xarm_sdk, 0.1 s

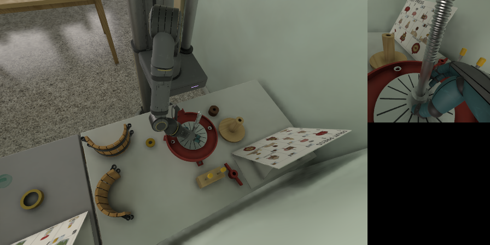R 410 -8 120, -24 46 -85, 87 49 2, 48, tips 13 9 105, 20 69 106, 5 69 105. Base. Camera 656 -251 832, -39 28 -88, 40 91 11
arm.set_servo_cartesian([409.8, -8.2, 120.3, 178.9, -31.4, 120.2])
arm.set_gripper_position(505)
arm.move_thumb(12.8, 8.9, 104.7)
arm.move_index(20.2, 69.4, 105.5)
arm.move_middle(4.9, 69.3, 105.2)
base.move(0.0, 0.0, 0.0)

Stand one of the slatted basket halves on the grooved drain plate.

arm.set_servo_cartesian([417.0, -27.6, 164.8, 179.4, -32.4, 113.8])
arm.set_gripper_position(510)
arm.move_thumb(12.9, 8.0, 104.7)
arm.move_index(20.2, 69.6, 105.5)
arm.move_middle(4.8, 69.4, 105.1)
base.move(0.2, -0.2, 0.0)
